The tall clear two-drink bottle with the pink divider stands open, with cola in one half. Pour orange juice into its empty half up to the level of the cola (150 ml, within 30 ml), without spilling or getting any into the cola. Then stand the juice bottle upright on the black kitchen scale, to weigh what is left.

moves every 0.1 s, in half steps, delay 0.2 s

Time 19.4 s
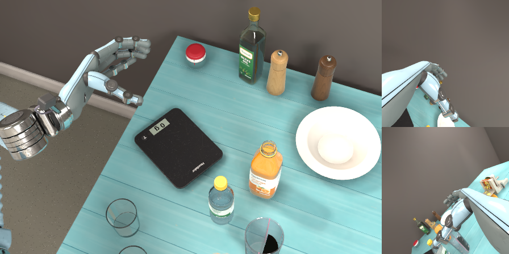C560 R513738302460524589591501541108t516523626i525655627m507655627r489656622l472656603e477785199 L463703401598520494495493400108t516477626i525345627m507345627r489344622l472344603e370741397

hold
L510498507500500496500
L524496519498502490500
L544496537499504484500
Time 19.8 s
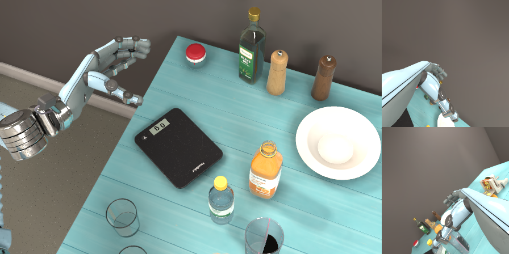C560 R513738302460524589591501541108t516523626i525655627m507655627r489656622l472656603e477785199 L463703401598519494495493400108t516477626i525345627m507345627r489344622l472344603e370741397

L564498554500508478500
L577506563502510474500
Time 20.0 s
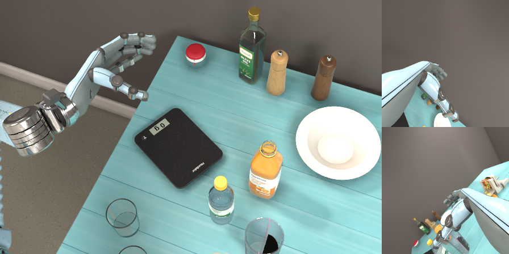C560 R513738302460524589591501541108t516523626i525655627m507655627r489656622l472656603e477785199 L467703404599515493494492400108t516477626i525345627m507345627r489344622l472344603e371742397

L583516569505510473500
L584530564508512477500e519524508
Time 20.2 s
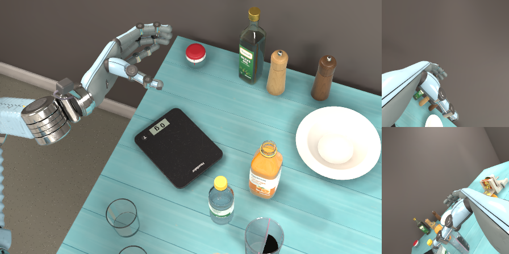C560 R513738302460524589591501541108t516523626i525655627m507655627r489656622l472656603e477785199 L475702410599506489490494401108t516477626i525345627m507345627r489344622l472344603e371743397

L581546556509516482500e543572516
Re500502500 L580562542511520488500e557596516
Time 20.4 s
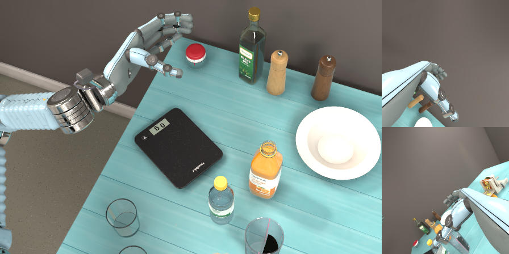C560 R513738302460524589591501541108t516523626i525655627m507655627r489656622l472656603e477785199 L485704417599497485485497401108t516477626i525345627m507345627r489344622l472344603e372744398

L580576529513522493500
L569582514514524499500
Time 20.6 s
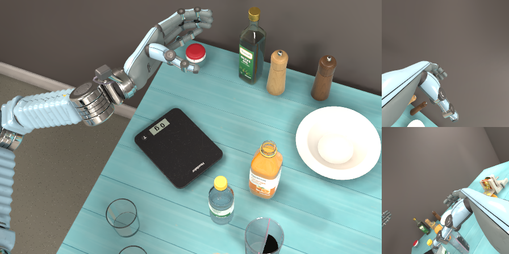C560 R513738302461524589591501541108t516523626i525655627m507655627r489656622l472656603e477785199 L494710422597492478478502402108t516477626i525345627m507345627r489344622l472344603e376751399

L560588502513524505500
L550594495511524508500e510526498
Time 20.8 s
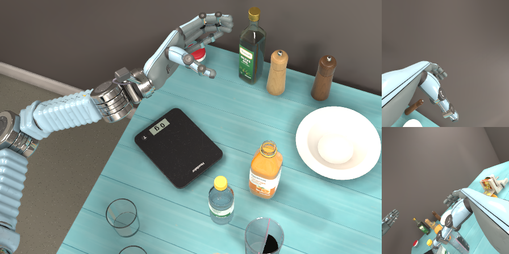C560 R514738302461524589591501541108t516523626i525655627m507655627r489656622l472656603e477785199 L502718425595492469469507405108t516477626i525345627m507345627r489344622l472344603e382760400

L542598488509526509500e503510499
L536600483507526513500
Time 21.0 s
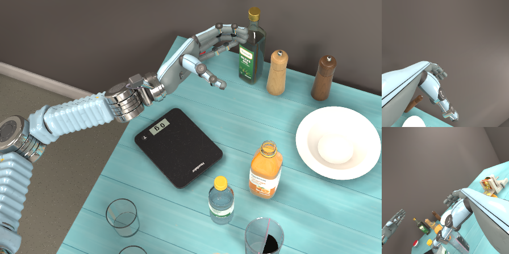C560 R513738302460524589591501541108t516523626i525655627m507655627r489656622l472656603e477785199 L509728424591496460460511409108t516477626i525345627m507345627r489344622l472344603e384766400

L529600479508526515500
L522600475507524517500
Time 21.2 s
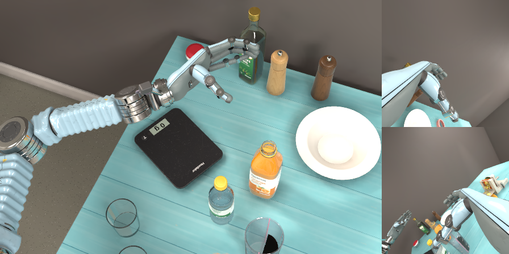C560 R513738302460524589591501541108t516523626i525655627m507655627r489656622l472656603e477785199 L513739422587501450451513414108t516477626i525345627m507345627r489344622l472344603e385767400

L516600474506524519500
L511600474505524521500
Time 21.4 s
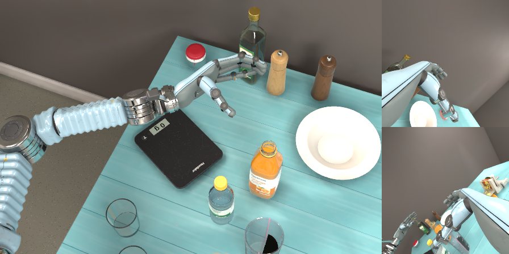C560 R514738302460524589591501541108t516523626i525655627m507655627r489656622l472656603e477785199 L516751419581507442442512420108t516477626i525345627m507345627r489344622l472344603e385766400

L508596477503522520500
L508582481503518515500
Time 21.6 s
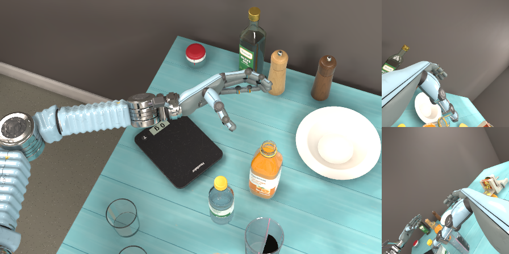C560 R513738302460524589591501541108t516523626i525655627m507655627r489656622l472656603e477785199 L517762416575514435434509426108t516477626i525345627m507345627r489344622l472344603e386762400

L512562486503514508500
L512538490503508504500
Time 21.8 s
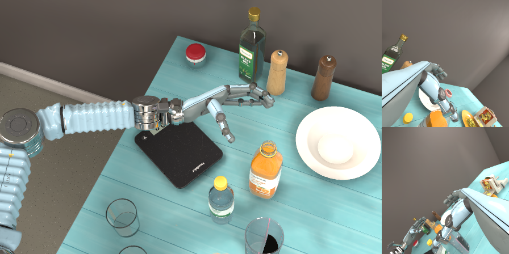C560 R513738302460524589591501541108t516523626i525655627m507655627r489656622l472656603e477785199 L518773413568519429427506432108t516477626i525345627m507345627r489344622l472344603e388758400

L505514496501504503500
hold
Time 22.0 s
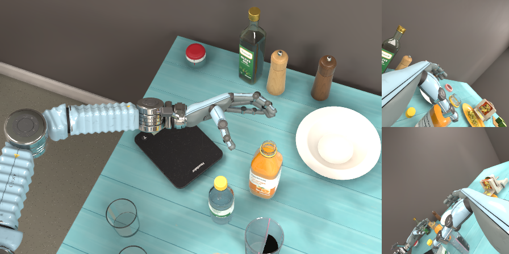C560 R513738302460524589591501541108t516523626i525655627m507655627r489656622l472656603e477785200 L519779412564521426424505435108t516477626i525345627m507345627r489344622l472344603e391758400

hold
L501502498t500499500i500501500m500501500r500501500
